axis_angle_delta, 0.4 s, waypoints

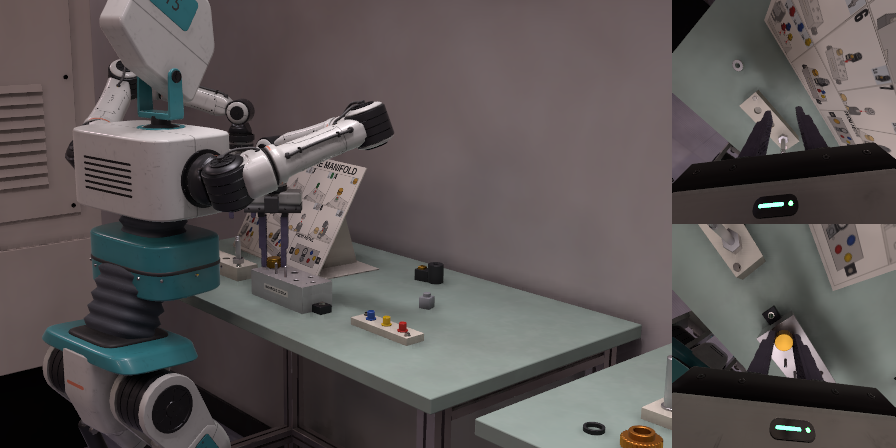R 320 -71 897, 0 0 -100, 65 -76 0, 33. L 440 176 956, 0 0 -100, 79 -61 0, 44. Base. Camera -1121 -1632 1462, 71 67 -22, 69 -73 0

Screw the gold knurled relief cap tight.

right position: 0.1 -0.1 0.0; rotation: 0.00 0.00 -1.00 30.9; gripper: 2.3
left position: 0.0 0.0 0.0
base: 0.0 0.0 0.0
